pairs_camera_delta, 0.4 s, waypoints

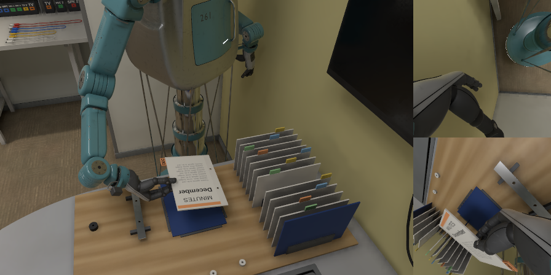R -101 135 924, 96 -23 18, 5 73 68, 0, tips 15 39 124, 21 53 125, 5 54 125. L 138 -332 1455, -54 3 84, -64 -67 -38, 96, tips 15 12 123, 21 -106 124, 4 -106 125. Base. Camera 1592, 2 -75 -66

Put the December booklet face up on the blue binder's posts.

R: position x=-2 y=+6 z=+7 rotation rx=+0.1 ry=+0.4 rz=+0.0 thumb thumb_x=+2 thumb_y=+16 thumb_z=-6 index index_x=-1 index_y=-9 index_z=-4 middle middle_x=+0 middle_y=-4 middle_z=-2 | L: position x=+0 y=+0 z=+0 | base forward=+0 left=+0 turn_left=+0.0
